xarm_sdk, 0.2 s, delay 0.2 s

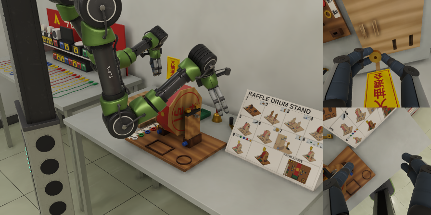R 516 -217 323, 34 -13 -93, -34 -94 1, 101, tips 0 -60 145, 12 58 147, -12 58 147. L 565 456 235, 2 3 -100, 6 100 3, 15, tips 0 15 145, 12 -17 146, -12 -17 146. Base. Camera -217 -1250 905, 39 82 -43, 90 -44 -3
right.set_servo_cartesian([516.0, -216.7, 322.8, 179.6, -21.4, -19.6])
right.set_gripper_position(682)
right.move_thumb(0.0, -59.7, 145.5)
right.move_index(11.5, 58.4, 146.6)
right.move_middle(-11.5, 58.5, 146.5)
left.set_servo_cartesian([565.1, 456.5, 235.3, 178.4, 1.0, 176.5])
left.set_gripper_position(101)
left.move_thumb(0.0, 15.1, 144.7)
left.move_index(11.5, -17.0, 146.0)
left.move_middle(-11.5, -17.0, 146.0)
base.move(0.0, 0.0, 0.0)

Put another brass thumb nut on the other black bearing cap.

right.set_servo_cartesian([516.0, -216.5, 323.0, 179.6, -21.4, -19.6])
right.set_gripper_position(686)
right.move_index(11.5, 58.7, 146.5)
right.move_middle(-11.5, 58.8, 146.4)
left.set_servo_cartesian([551.5, 352.7, 242.0, 178.8, -0.2, 157.1])
left.set_gripper_position(0)
left.move_thumb(0.0, 4.9, 140.7)
left.move_index(11.5, -6.3, 142.2)
left.move_middle(-11.5, -7.9, 142.6)
